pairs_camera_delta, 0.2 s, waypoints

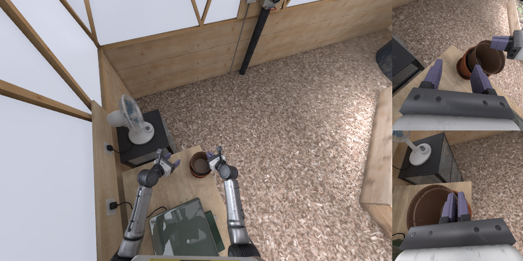R 80 153 802, -49 -35 80, 85 -40 34, 7. L -128 163 736, 53 -31 79, 81 45 -37, 60. Base. Head 1 64. Camera 1006, 0 -44 -90

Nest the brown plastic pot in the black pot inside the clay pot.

R: position x=+1 y=+7 z=+15 rotation rx=-0.2 ry=-0.1 rz=+0.0 grip=-3 | L: position x=+0 y=+0 z=+0 | base forward=+0 left=+0 turn_left=+0.0 | head pan=+0.1 tilt=-0.1
